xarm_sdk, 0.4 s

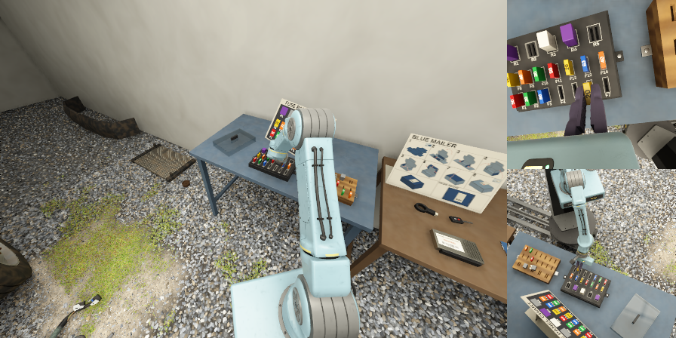R 682 -135 107, 43 -38 -82, -67 -74 0, 7. Base. Head -12 43. Camera 21 168 713, 72 -15 -68, -20 -98 0
arm.set_servo_cartesian([682.1, -135.3, 106.9, -179.7, -34.8, -42.1])
arm.set_gripper_position(88)
base.move(0.0, 0.0, 0.0)
head.move(-11.5, 42.9)

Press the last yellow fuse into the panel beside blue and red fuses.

arm.set_servo_cartesian([728.0, -83.4, 92.8, -179.6, -34.9, -42.1])
arm.set_gripper_position(0)
base.move(-0.1, -0.1, 0.0)
head.move(-11.3, 42.9)
